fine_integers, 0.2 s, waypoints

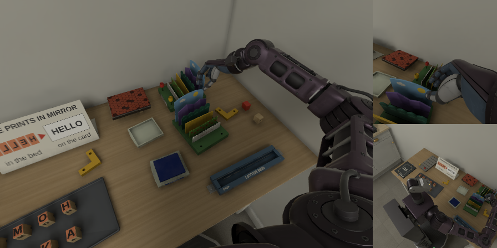R 549 -252 148, -5 52 -85, 99 15 3, 17, tips 13 25 105, 20 54 105, 5 54 105, -9 34 55, -18 33 50. Base. Camera 121 -30 554, 57 -22 -79, -36 -93 0
54884,-25209,14789,-17485,-20554,-5204,1699,1272,2474,10478,2009,5433,10546,539,5434,10540,-872,3393,5532,-1820,3293,5018,0,0,0

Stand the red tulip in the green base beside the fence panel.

52624,-21638,16018,-18192,-20416,-5476,2301,1277,2185,10475,2008,5756,10546,537,5749,10543,-874,3392,5537,-1786,3258,4983,0,21,0
